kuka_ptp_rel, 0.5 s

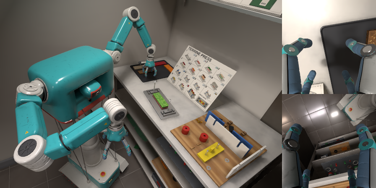R joints 78 46 -52 100 90 -107 -21, 454 -167 182, 0 0 -100, 0 100 0, 126, tips 0 -73 123, 72 0 123, 0 72 123, -72 0 123. L joints 12 140 -69 124 -48 30 160, 155 593 76, 0 0 -100, -99 -10 0, 88, tips 0 51 123, 51 0 123, 0 -51 123, -51 0 123. Torso joints 440. Base. Camera 763 -498 831, -41 67 -62, 82 56 6

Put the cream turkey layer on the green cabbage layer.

L: PTP_REL {A1 17.94, A2 -1.72, A3 -31.77, A4 -17.86, A5 14.01, A6 5.19, A7 -32.06}
L: GRIP(88.7)
